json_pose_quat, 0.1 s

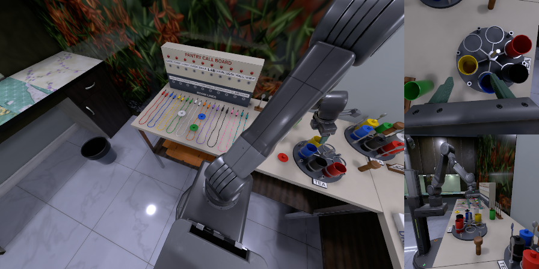R 466 -376 145, 10 -38 -92, -97 -25 0, 76. Base. Camera -102 25 699, 53 21 -82, 37 -93 0
{"arm": {"position": [0.466, -0.376, 0.145], "rotation": [0.123, 0.774, -0.600, 0.159], "gripper": 0.076}, "base": [0.000, 0.000, 0.000]}

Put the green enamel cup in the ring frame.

{"arm": {"position": [0.501, -0.362, 0.142], "rotation": [0.087, 0.823, -0.545, 0.131]}}
